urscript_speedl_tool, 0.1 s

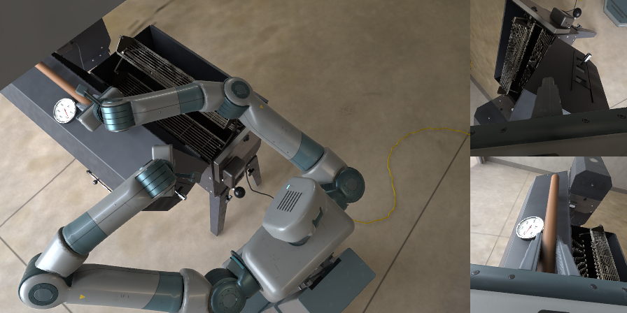R -437 883 617, -62 57 54, 62 -6 78, 27. L -175 941 444, -4 84 54, 4 54 -84, 0. Camera 2349, 1 90 44, 100 -2 0

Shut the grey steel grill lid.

speedl(in_tool([0.004, 0.032, -0.009, 0.06, 0.00, 0.08]), a=5) # right
rq_move(255) # right
speedl(in_tool([0.018, -0.022, 0.002, -0.02, 0.04, 0.02]), a=5) # left
rq_move(255) # left
